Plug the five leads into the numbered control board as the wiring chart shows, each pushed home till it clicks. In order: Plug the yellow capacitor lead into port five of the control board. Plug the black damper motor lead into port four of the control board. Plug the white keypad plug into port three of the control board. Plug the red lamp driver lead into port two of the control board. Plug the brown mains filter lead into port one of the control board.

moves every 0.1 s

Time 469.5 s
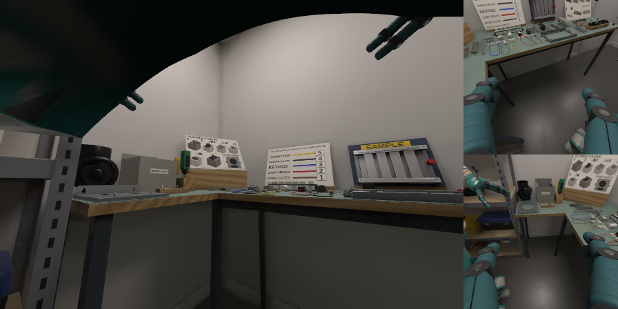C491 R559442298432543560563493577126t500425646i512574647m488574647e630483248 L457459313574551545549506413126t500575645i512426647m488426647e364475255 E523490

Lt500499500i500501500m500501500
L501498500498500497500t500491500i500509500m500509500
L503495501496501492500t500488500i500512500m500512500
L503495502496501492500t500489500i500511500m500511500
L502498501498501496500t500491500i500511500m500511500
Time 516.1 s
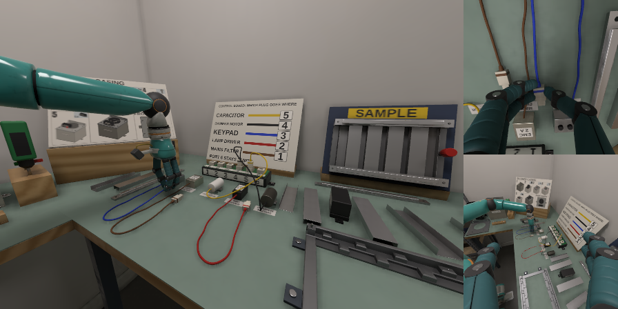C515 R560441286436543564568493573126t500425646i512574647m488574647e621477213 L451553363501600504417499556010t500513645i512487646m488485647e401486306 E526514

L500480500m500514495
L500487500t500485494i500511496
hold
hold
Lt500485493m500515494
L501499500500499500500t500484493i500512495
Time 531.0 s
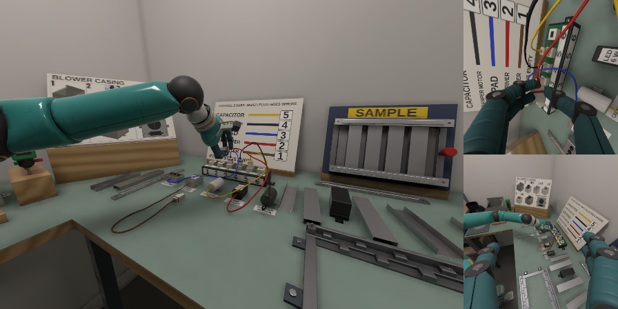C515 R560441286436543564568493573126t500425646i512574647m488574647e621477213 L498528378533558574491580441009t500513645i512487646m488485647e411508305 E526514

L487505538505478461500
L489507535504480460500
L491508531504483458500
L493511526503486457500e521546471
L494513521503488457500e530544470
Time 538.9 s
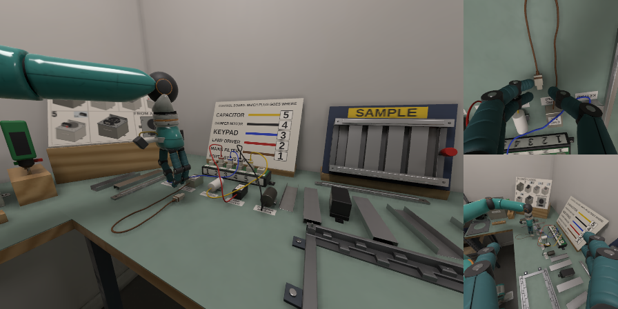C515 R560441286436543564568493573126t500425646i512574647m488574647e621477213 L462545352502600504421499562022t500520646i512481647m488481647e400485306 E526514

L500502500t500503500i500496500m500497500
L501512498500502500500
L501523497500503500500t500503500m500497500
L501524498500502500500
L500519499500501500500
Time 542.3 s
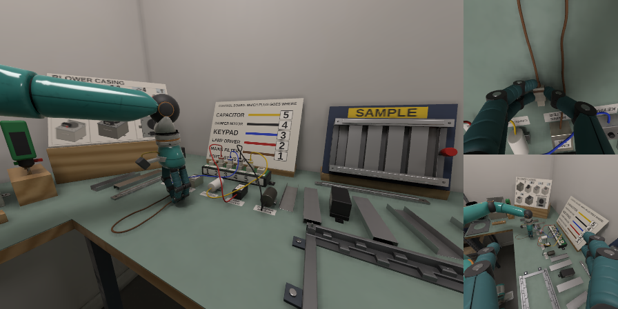C515 R560441286436543564568493573126t500425646i512574647m488574647e621477213 L462557351502600504423499564009t500513645i512487647m488485646e401491305 E526514

L500487500
L500482500
L500479500
L500483500
L499492500
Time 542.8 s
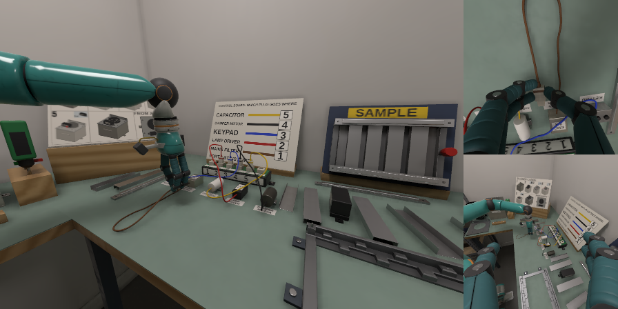C515 R560441286436543564568493573126t500425646i512574647m488574647e621477213 L462548351502600504423499564009t500513645i512487647m488485646e400487305 E526514

L500498500
hold
hold
L500496500502496499500e497494499
L500491500504490498500
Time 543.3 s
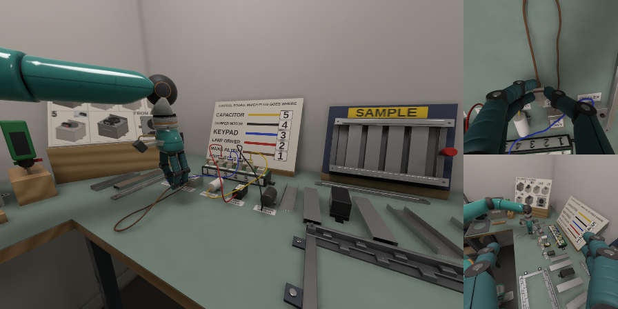C515 R560441286436543564568493573126t500425646i512574647m488574647e621477213 L462546351503600506420499561009t500513645i512487647m488485646e399485305 E526514

L500488501507482495500
L501487503509474491500
L502485506511468488500
L503485508512464485500
L505484512512464482500
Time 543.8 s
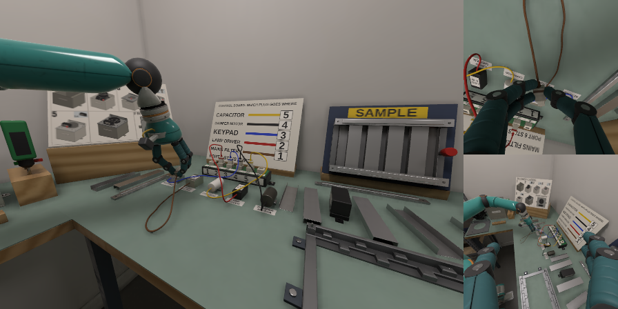C515 R560441286436543564568493573126t500425646i512574647m488574647e621477213 L464538355514594530401511510009t500513645i512487647m488485646e391482300 E526514

L506484517511464480500
L508485522509465477500
L510487526508466475500
L510490528508468473500
L511492530507469471500
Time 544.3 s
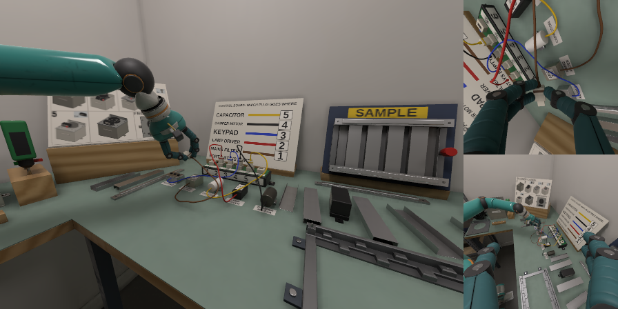C515 R560441286436543564568493573126t500425646i512574647m488574647e621477213 L469531369527578557428555458009t500513645i512487647m488485646e388485298 E526514

L512494531506471469500
L512496533506473467500
L512499533505474466500
L512501532504476464500
L512503532504479463500
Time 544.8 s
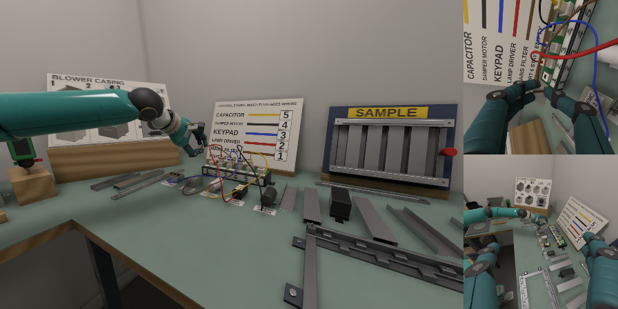C515 R560441286436543564568493573126t500425646i512574647m488574647e621477213 L476529387536552577500583444009t500513645i512487647m488485646e394503297 E526514

L512505531503481462500
L511508528503484460500
L509510524503486459500
L506511519502488459500
L505511516501491459500
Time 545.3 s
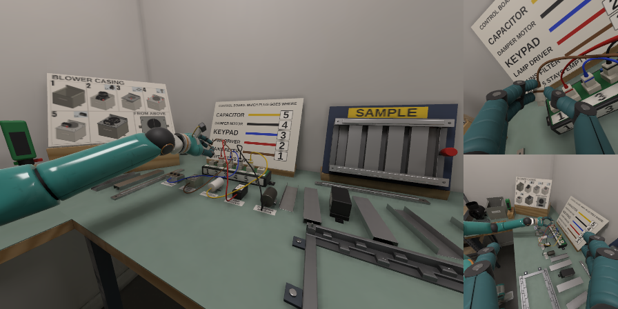C515 R560441286436543564568493573126t500425646i512574647m488574647e621477213 L482532400542520589569556455009t500513645i512487647m488485646e411531290 E526514

L504513512501494462500
L503512508502496467500
L502510505501497476500
L502508504501499485500
L501503502501499493500
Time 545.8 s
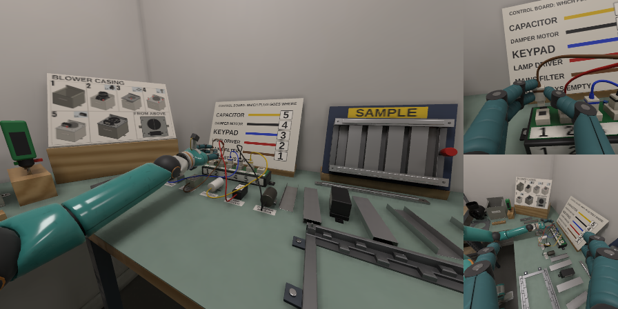C515 R560441286436543564568493573126t500425646i512574647m488574647e621477213 L483537404542499591589519459009t500513645i512487647m488485646e427543283 E526514

L500501501
hold
hold
L501505500
L501510499500499500500
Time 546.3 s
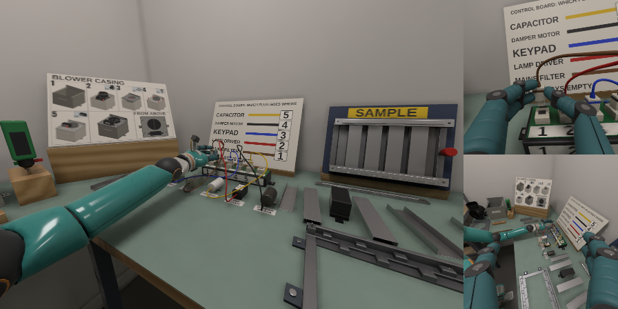C515 R560441286436543564568493573126t500425646i512574647m488574647e621477213 L483539404541499591590518460009t500513645i512487647m488485646e429543282 E526514

L500510499
L500507500
L500505500
L500506500
L500506500
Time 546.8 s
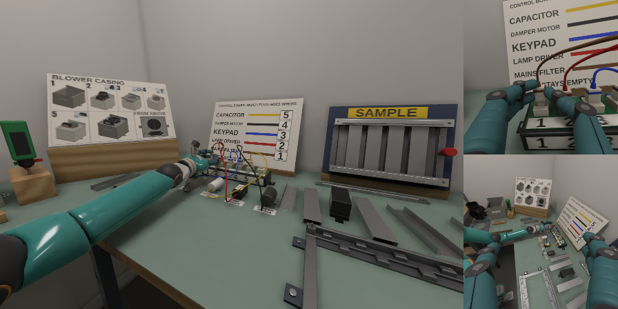C515 R560441286436543564568493573126t500425646i512574647m488574647e621477213 L483542404540498592590518461009t500513645i512487647m488485646e430544281 E526514

L500506500
L500506500
hold
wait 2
L500503500
L501500500
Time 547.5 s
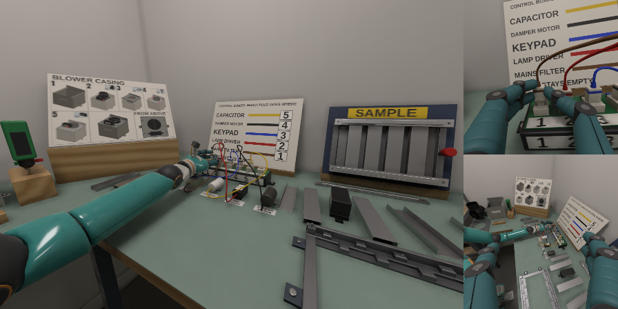C515 R560441286436543564568493573126t500425646i512574647m488574647e621477213 L483542404540498592590518461009t500512645i512487647m488484647e430544281 E526514

L501498500
L500495500
L500493500
L500492500
L500491500
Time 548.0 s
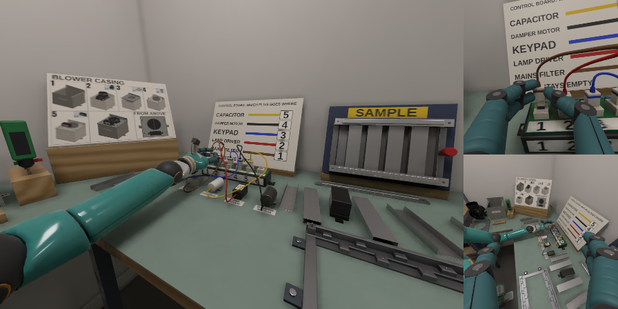C515 R560441286436543564568493573126t500425646i512574647m488574647e621477213 L483540404540499592590518461009t500512645i512487647m488484647e430544281 E526514

L500491500
hold
hold
L500500500
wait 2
L500504501
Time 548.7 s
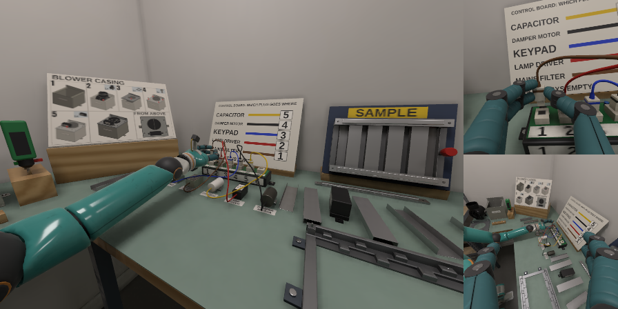C515 R560441286436543564568493573126t500425646i512574647m488574647e621477213 L483538404540499592590518461009t500512645i512487647m488484647e430544282 E526514

L500509501499499500500
L500509500
L500507500
L500506500
L500506500
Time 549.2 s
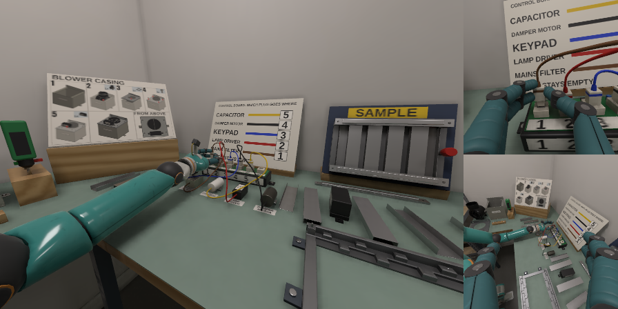C515 R560441286436543564568493573126t500425646i512574647m488574647e621477213 L483541404539499592590518461009t500512645i512487647m488484647e431544281 E526514

L500506500
L500507500
L500506500
hold
hold
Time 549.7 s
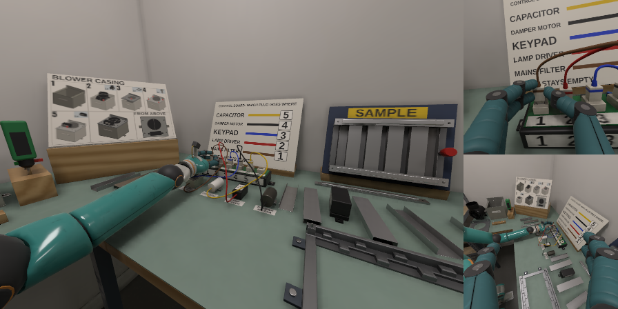C515 R560441286436543564568493573126t500425646i512574647m488574647e621477213 L483543404539499592590518461009t500512645i512487647m488484647e431544281 E526514

hold
L500503500
L500506500
L500509500
L500511500
L500512500
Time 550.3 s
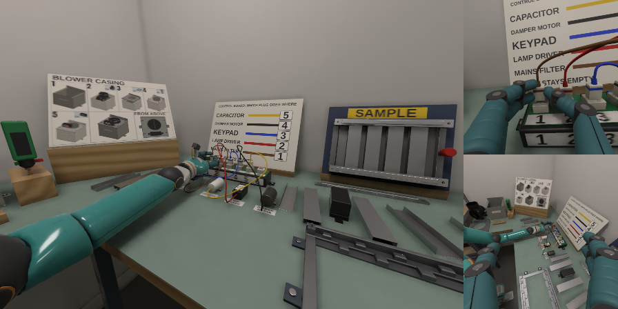C515 R560441286436543564568493573126t500425646i512574647m488574647e621477213 L483544404539498592590518462009t500512645i512487647m488484647e432545281 E526514

hold
hold
hold
hold
Lm500514495
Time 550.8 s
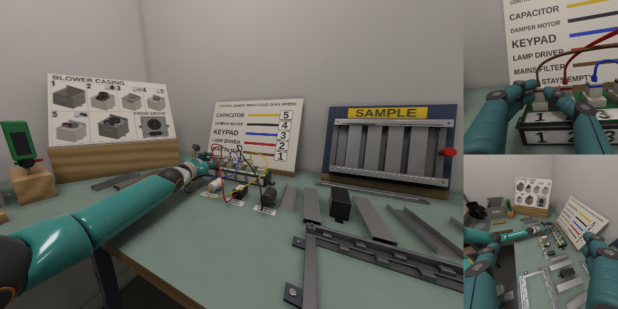C515 R560441286436543564568493573126t500425646i512574647m488574647e621477213 L483545404539498592590518461009t500512645i512487647m488484647e432545281 E526514

L500505501t500487494i500511496m500512496
L500502501t500496498i500504498m500506498
L500501500t500505500i500497500m500499500
Lt500507500i500495500m500497500
L500500500t500507501i500494500
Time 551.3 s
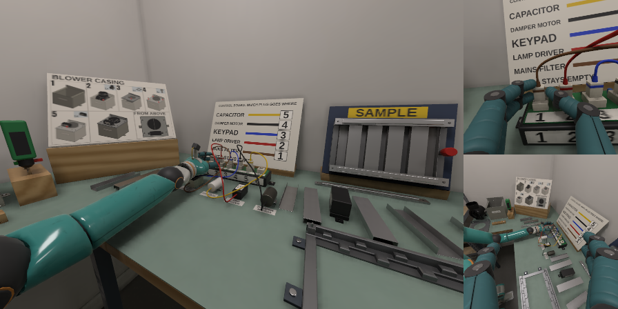C515 R560441286436543564568493573126t500425646i512574647m488574647e621477213 L483545404539499592590518461017t500517645i512484647m488482647e431545281 E526514

L499499498i500495500
L497498493i500496500
L495496489t500502500i500499500
L492493485t500500499i500501500
L492490483
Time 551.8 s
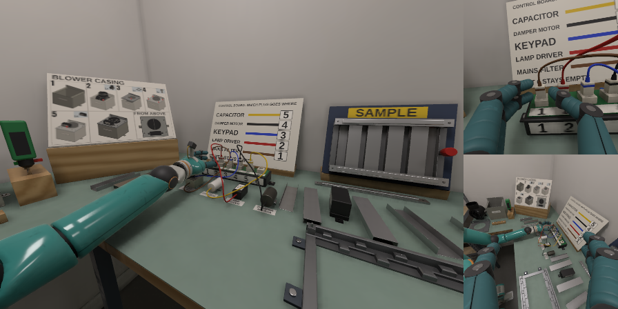C515 R560441286436543564568493573126t500425646i512574647m488574647e621477213 L481543400539499592590518461022t500520646i512480647m488481647e428547277 E526514

L493491486498500501500t500499500e486503490
L494491489496500502500e485500495
L493487487495500503500e483499495
L492486482493500504500
L490480479492500504500
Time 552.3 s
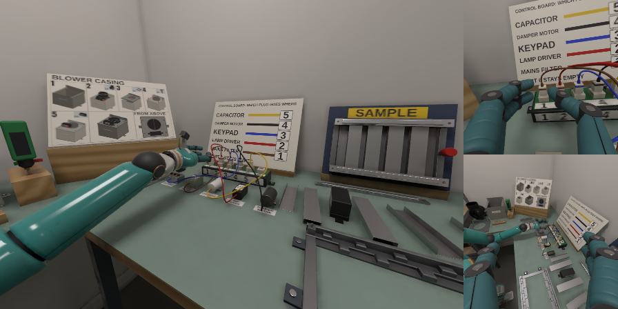C515 R560441286436543564568493573126t500425646i512574647m488574647e621477213 L476535390539510592590519460021t500519646i512481647m488481647e420548273 E526514

L489478476492500504500
L488477475492500504500
L488476474492501504500
L487475474492501504500e476488504
L488476475492500504500e478486507
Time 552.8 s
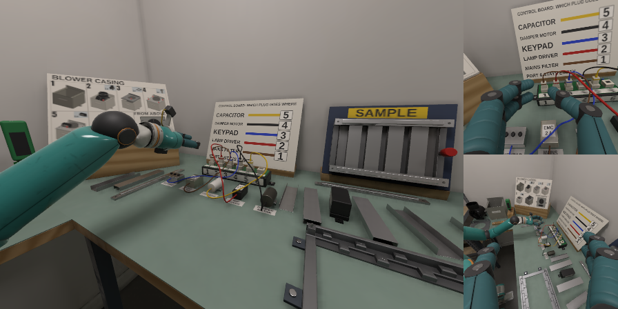C515 R560441286436543564568493573126t500425646i512574647m488574647e621477213 L469522376538526589588519457021t500519646i512481647m488481647e408544272 E526514

L490481480493500504500e484488507
L493486485495500503500
L496492492497500501500
hold
hold
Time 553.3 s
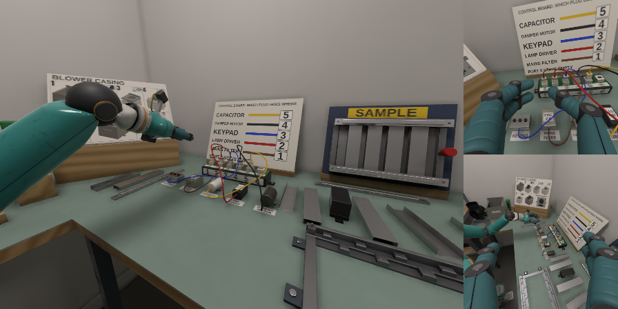C515 R560441286436543564568493573126t500425646i512574647m488574647e621477213 L466517371537534587588519456021t500519646i512481647m488481647e403541274 E526514

hold
hold
L500500500
hold
hold
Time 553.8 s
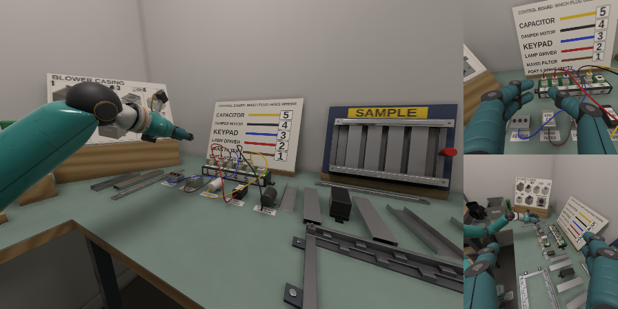C515 R560441286436543564568493573126t500425646i512574647m488574647e621477213 L466517371537533587588519456021t500519646i512481647m488481647e403541274 E526514

hold
hold
hold
hold
hold
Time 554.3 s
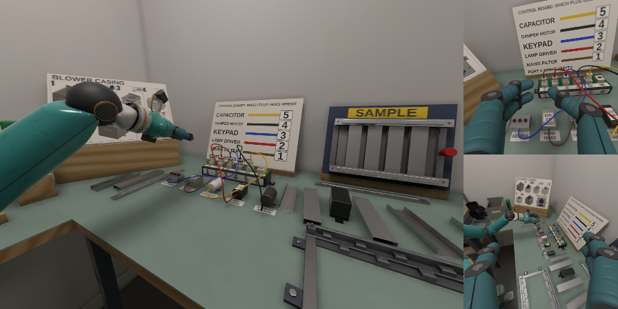C515 R560441286436543564568493573126t500425646i512574647m488574647e621477213 L466517371537533587588519456021t500519646i512481647m488481647e403541274 E526514

done
